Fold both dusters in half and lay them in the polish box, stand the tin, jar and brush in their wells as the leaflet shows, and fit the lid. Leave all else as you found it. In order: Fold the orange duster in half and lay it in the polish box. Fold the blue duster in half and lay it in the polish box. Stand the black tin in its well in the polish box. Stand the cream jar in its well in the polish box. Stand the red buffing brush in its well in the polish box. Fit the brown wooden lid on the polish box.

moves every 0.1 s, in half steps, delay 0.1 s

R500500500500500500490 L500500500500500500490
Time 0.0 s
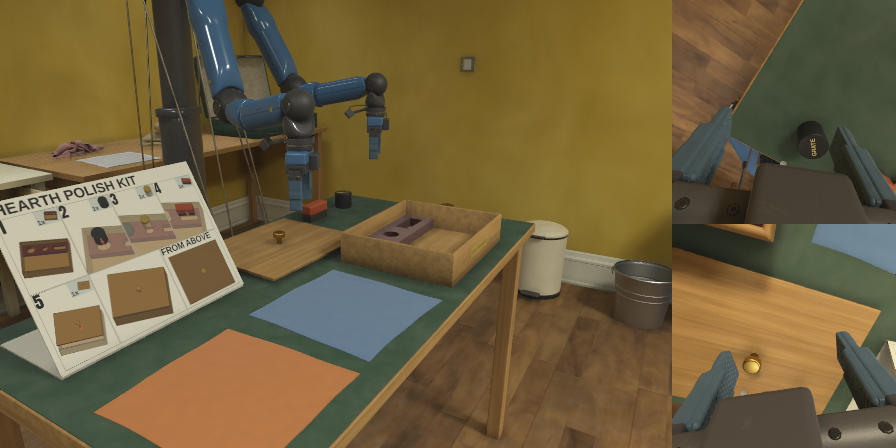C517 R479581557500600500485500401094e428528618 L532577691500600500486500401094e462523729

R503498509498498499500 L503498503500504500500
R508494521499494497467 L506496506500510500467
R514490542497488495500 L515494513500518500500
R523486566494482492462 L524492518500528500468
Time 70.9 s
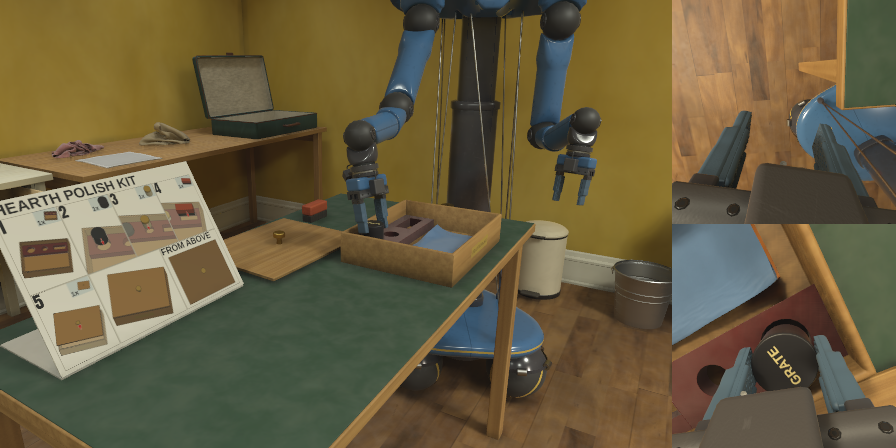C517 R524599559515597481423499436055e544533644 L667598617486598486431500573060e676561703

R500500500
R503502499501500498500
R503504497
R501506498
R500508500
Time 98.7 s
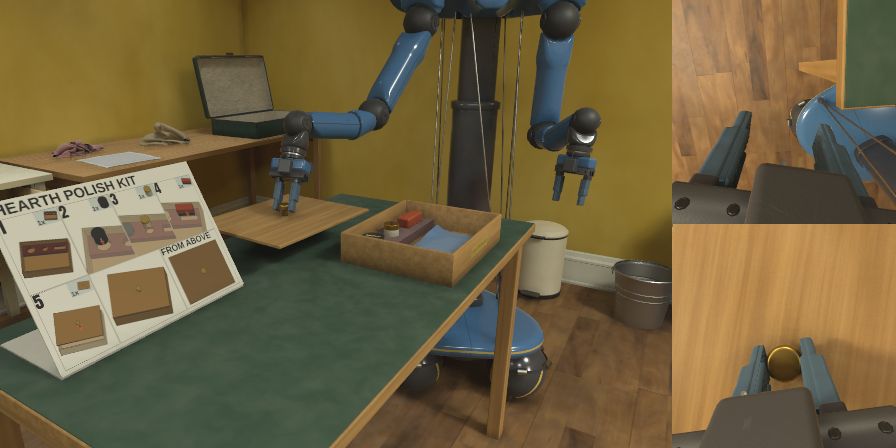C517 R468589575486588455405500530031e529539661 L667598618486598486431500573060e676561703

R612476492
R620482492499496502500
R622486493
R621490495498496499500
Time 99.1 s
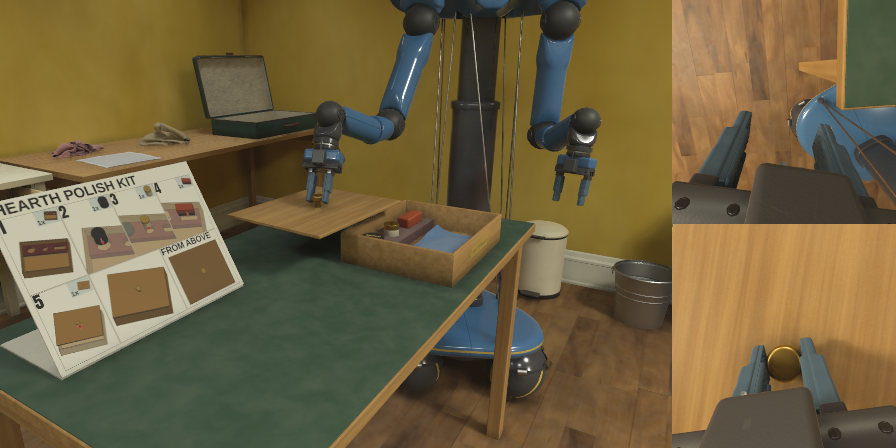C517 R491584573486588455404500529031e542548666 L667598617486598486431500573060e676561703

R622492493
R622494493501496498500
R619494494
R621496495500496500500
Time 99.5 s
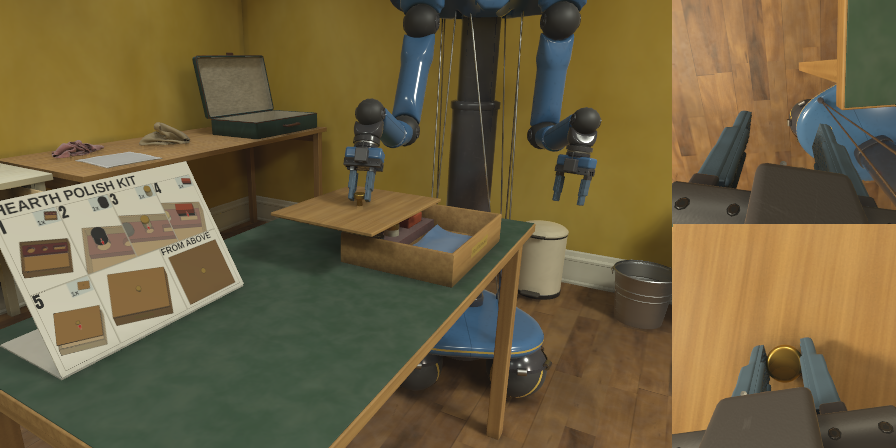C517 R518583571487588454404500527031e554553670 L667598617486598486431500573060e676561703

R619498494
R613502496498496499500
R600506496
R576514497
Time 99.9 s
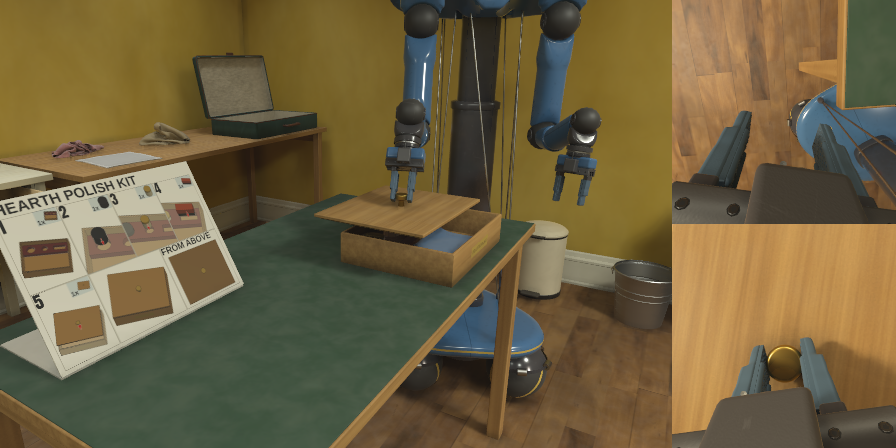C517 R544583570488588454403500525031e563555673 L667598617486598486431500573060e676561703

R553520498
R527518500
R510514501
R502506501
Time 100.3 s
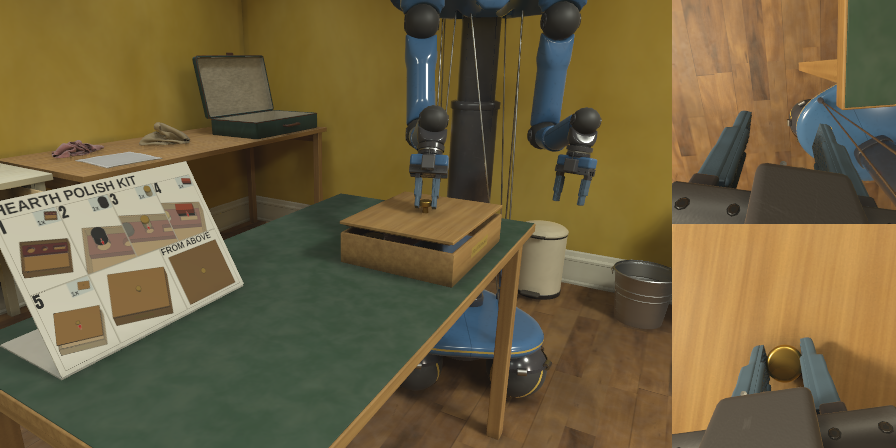C517 R557587569488588454403500525031e567556674 L667598617486598486431500573060e676561703

hold
hold
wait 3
R501494503
hold
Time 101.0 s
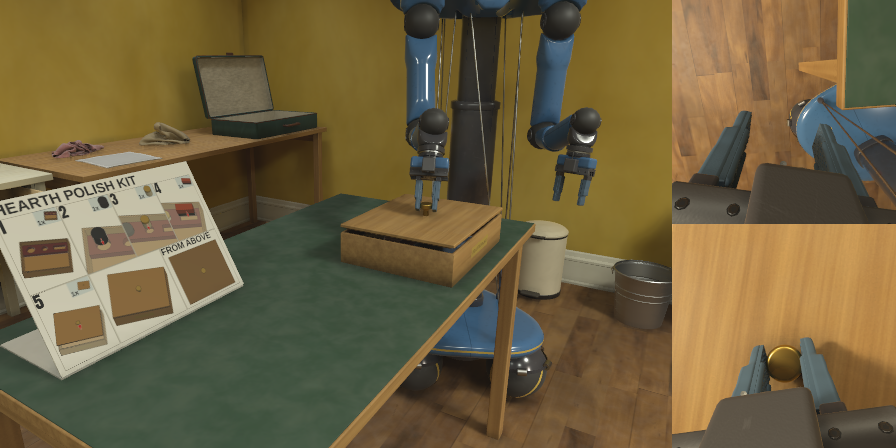C517 R557589569488588454403500524031e567556674 L667598617486598486431500573060e676561703

hold
hold
R499498502
R498500499498502499500
R498500499
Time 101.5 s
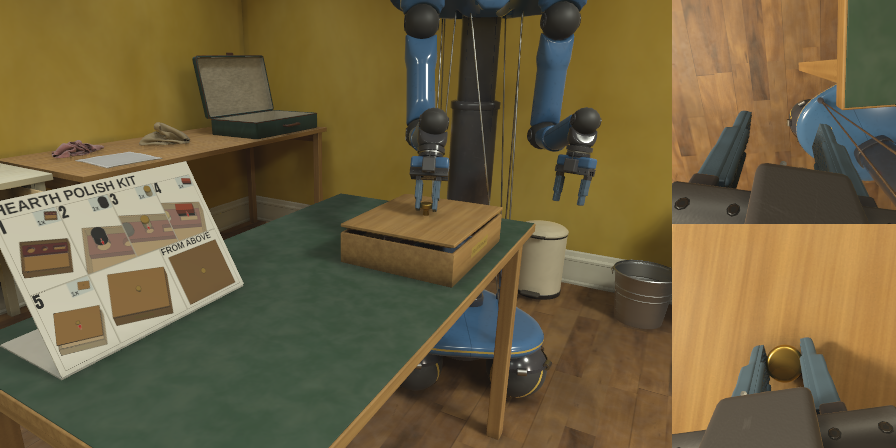C517 R557589569488588454403500525031e567556674 L667598617486598486431500573060e676561703

R498498499498502499500
hold
hold
hold
R501500503
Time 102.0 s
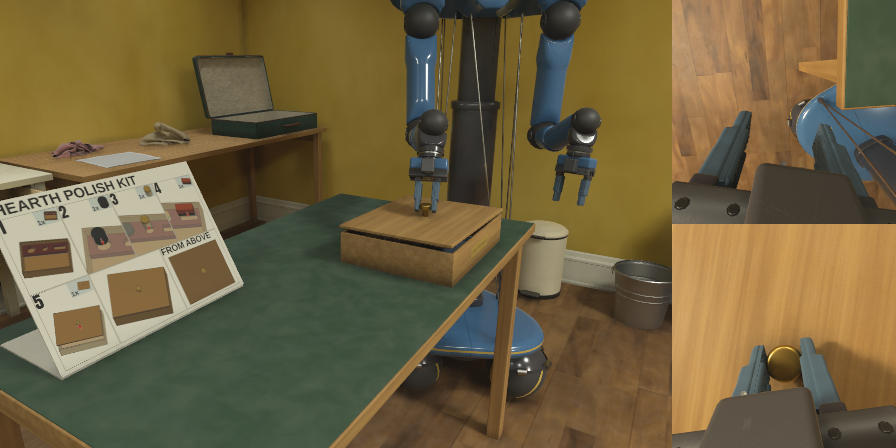C517 R556589569488587453403501526031e567556674 L667598617486598486431500573060e676561703

R501504503
R499506502
R499506502
R499510502501502503500
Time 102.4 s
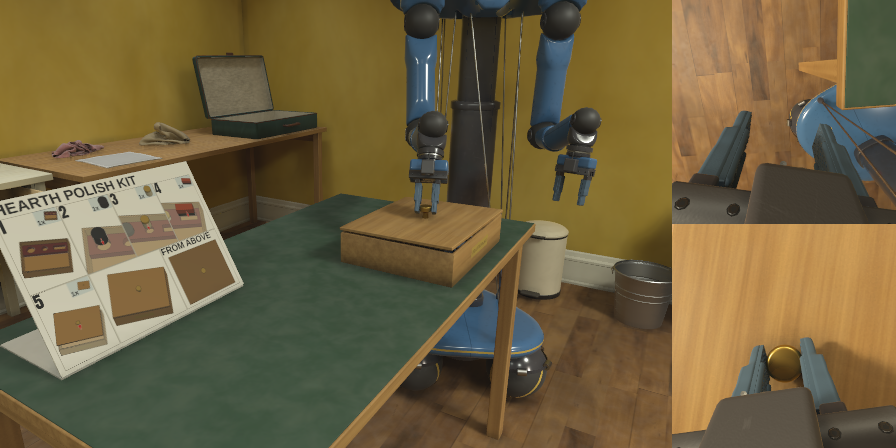C517 R557590569489587452403501526031e567556675 L667598618486598486431500573060e676561703

R499514502
R499516502
R498498499500500500500
hold
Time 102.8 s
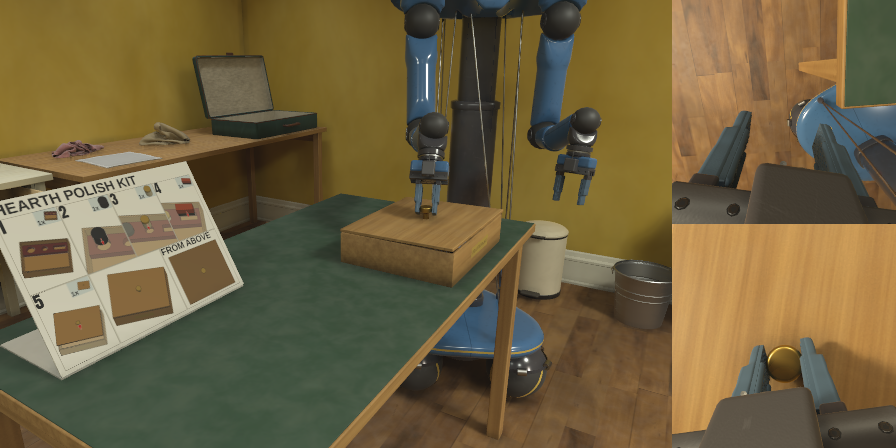C517 R557591569488587452403501526031e567556675 L667598618486598486431500573060e676561703

hold
hold
hold
hold
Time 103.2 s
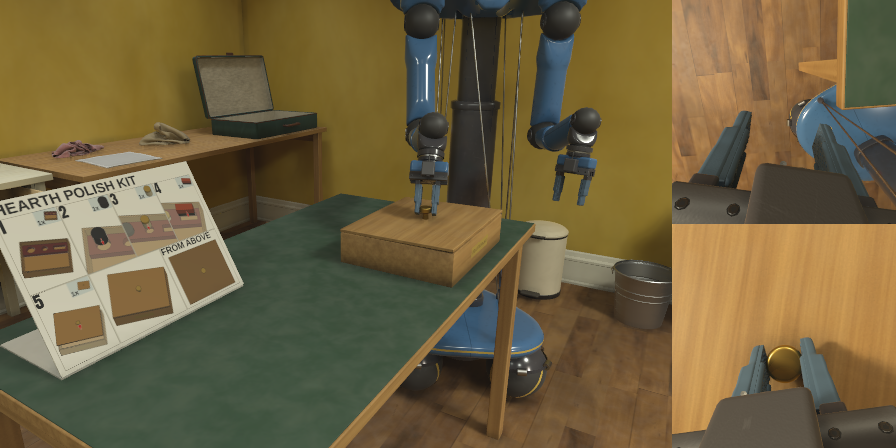C517 R557591569488587453403500525031e567556675 L667598618486598486431500573060e676561703

R498496499500502500500
R499494504499500502500
R498494506
hold
R499498504501502503500
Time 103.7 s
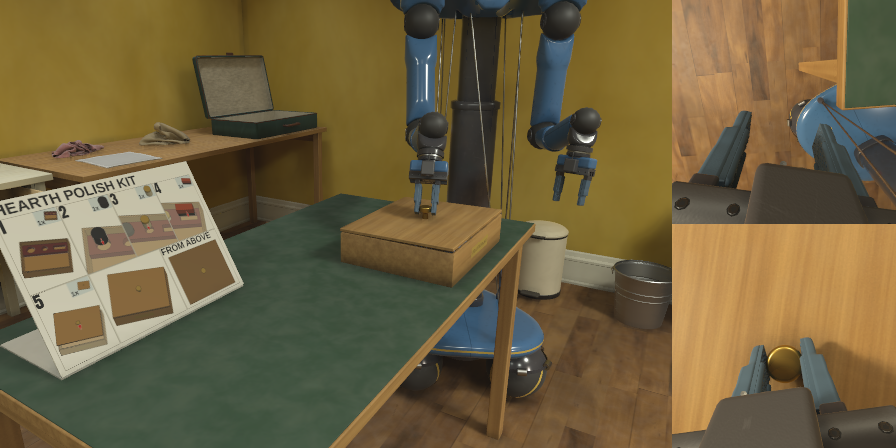C517 R556591569488587453403500525031e567556676 L667598617486598486431500573060e676561703

R499500504
R499504502
R499504502500502500500
R499504504
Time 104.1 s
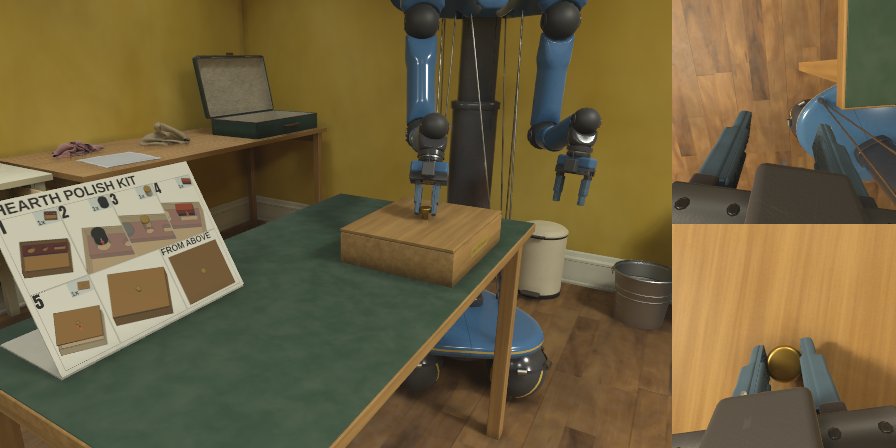C517 R557592570487588453403499525031e567556675 L667598617486598486431500573060e676561703

hold
hold
R500498500500500500500
hold
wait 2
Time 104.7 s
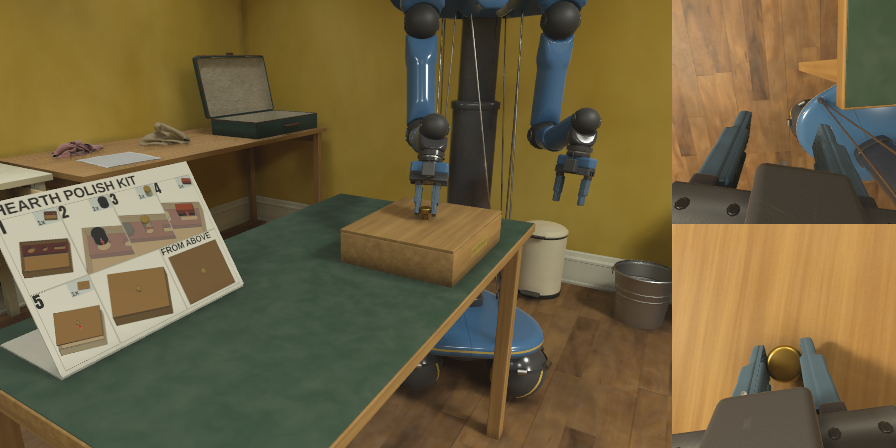C517 R557592570487587453403499525031e567556676 L667598618486598486431500573060e676561703

R500496500
hold
hold
hold
R499500502500500500510
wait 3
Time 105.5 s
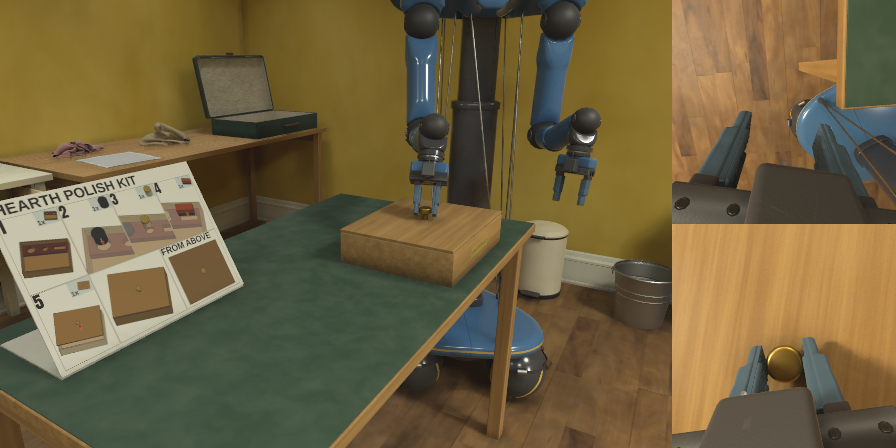C517 R556592569487587453403499525041e567556675 L667598618486598486431500573060e676561703

R502500501
hold
hold
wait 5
R499492504501502498500
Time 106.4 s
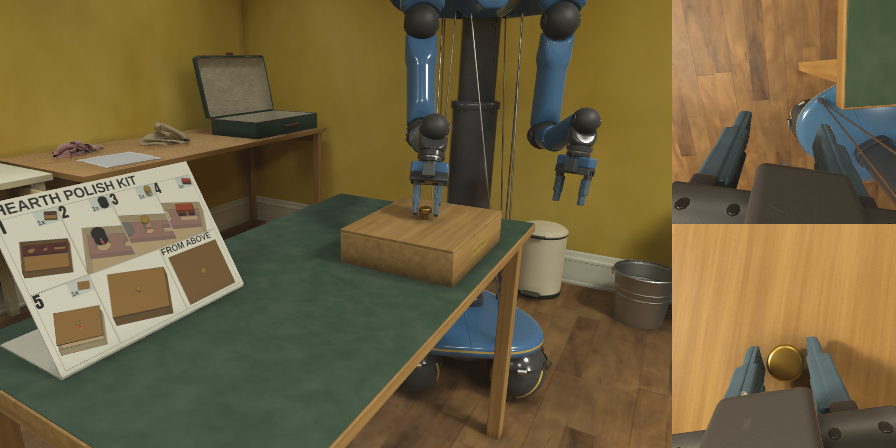C517 R557592570487587453403499525041e567556675 L667598618486598486431500573060e676561703

R498478508501502498511
R499456516500500500500
R502436526500500500523
R504428533
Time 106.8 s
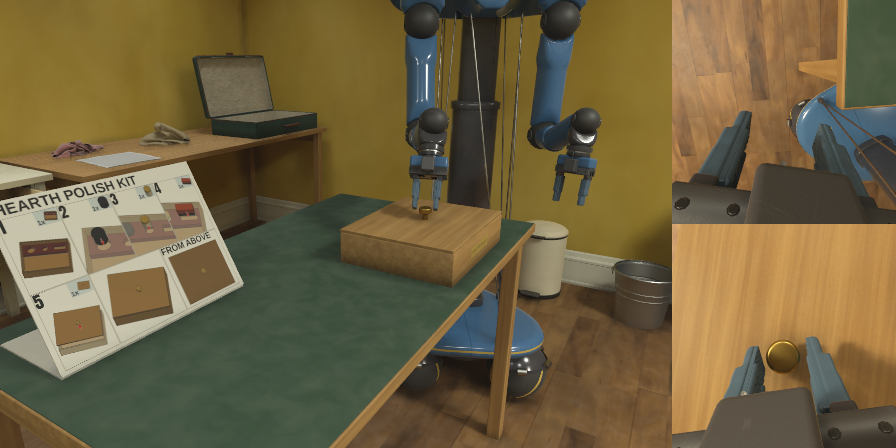C517 R556587571487587453403499526041e567556676 L667598617486598486431500573060e676561703

R504430535500500500525
R503448530
R502468521
R501486511
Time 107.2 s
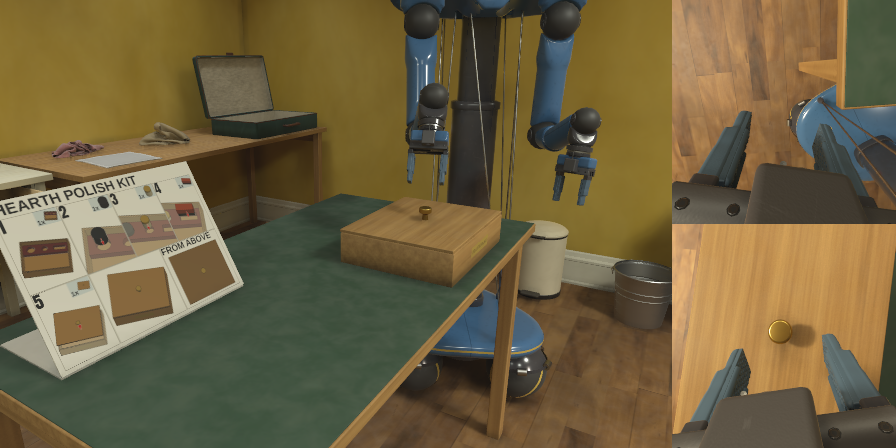C517 R557572578487587453403500526070e568557677 L667598618486598486431500573060e676561703

hold
hold
hold
hold
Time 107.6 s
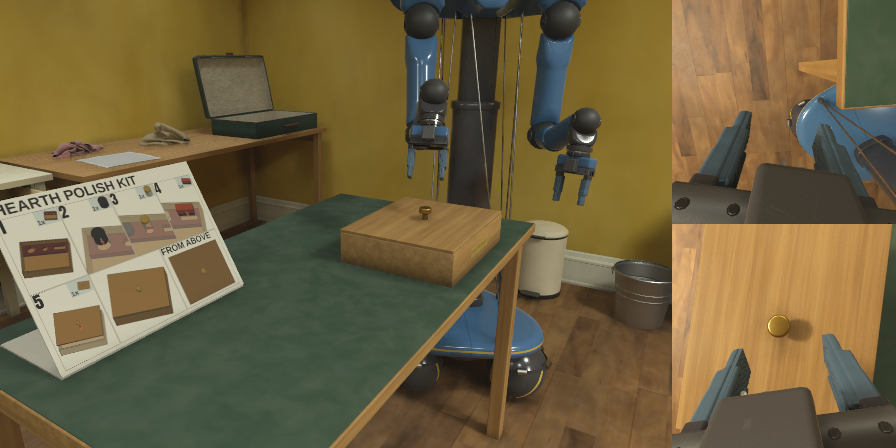C517 R557571580487587453403500526070e568557678 L667598618486598486431500573060e676561703

R500498500
hold
hold
R500500500
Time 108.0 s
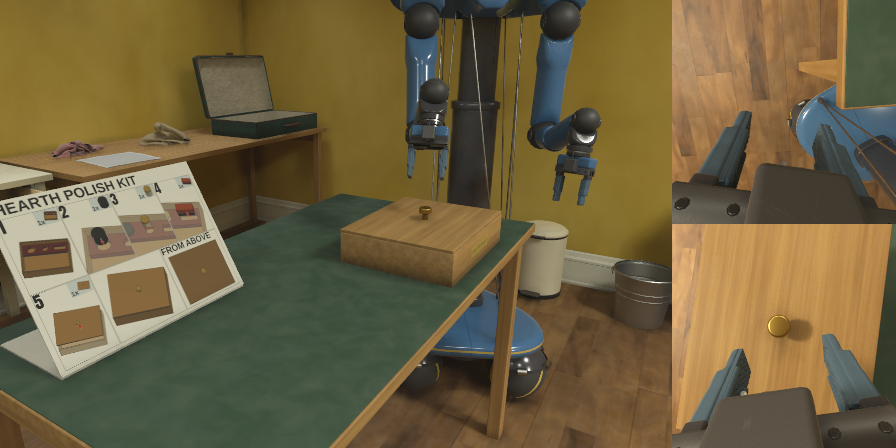C517 R557570580487587453403500526070e568557678 L667598618486598486431500573060e676561703

hold
hold
hold
hold
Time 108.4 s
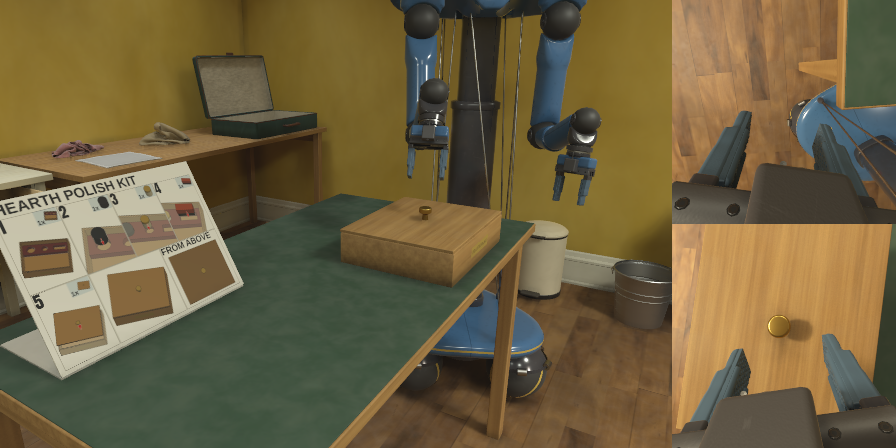C517 R557570580487587453403500526070e568557678 L667598618486598486431500573060e676561703

done
